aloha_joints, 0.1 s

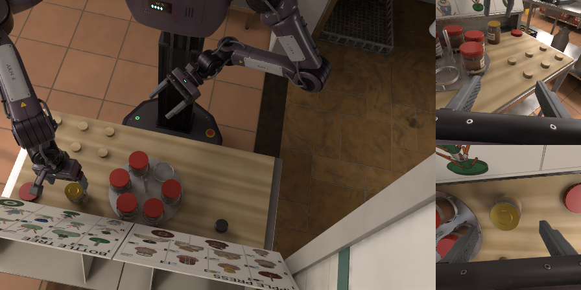R joints 87 37 -107 77 -64 7 131, 561 -202 1009, 3 14 -99, 0 -99 -14, 88. L joints 20 45 -119 122 65 -12 -165, 251 -3 1010, 71 -61 -34, -65 -76 0, 79. Torso joints 903. Base. Camera 948 137 2227, -44 4 -90, -16 98 13
[0.355, 0.793, -2.079, 2.137, 1.142, -0.215, -2.874, 0.72, 1.517, 0.648, -1.871, 1.335, -1.115, 0.120, 2.285, 0.80, 0.903, 0.000, 0.000, 0.000]

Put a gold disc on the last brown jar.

[0.355, 0.793, -2.079, 2.137, 1.141, -0.214, -2.874, 0.72, 1.522, 0.505, -1.907, 1.239, -1.206, 0.080, 2.331, 0.80, 0.903, 0.000, 0.000, 0.000]
